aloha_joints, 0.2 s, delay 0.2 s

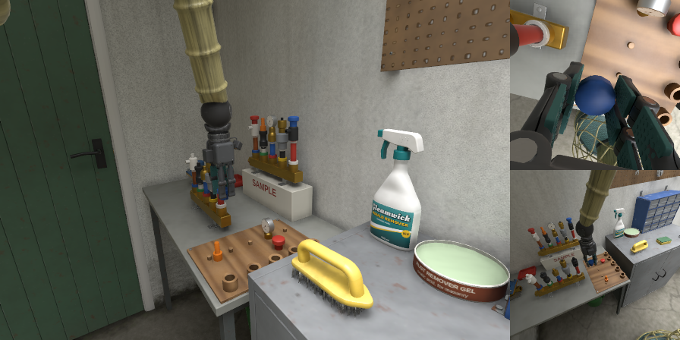R joints 137 5 2 110 -12 -27 52, 703 -239 176, 0 0 -100, -68 -73 0, 36. Torso joints 728. Camera 16 -543 449, 92 27 -28, 27 -96 -4
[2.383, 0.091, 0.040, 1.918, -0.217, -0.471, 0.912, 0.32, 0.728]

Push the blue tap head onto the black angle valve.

[2.456, 0.074, 0.086, 1.806, -0.187, -0.661, 0.920, 0.00, 0.727]
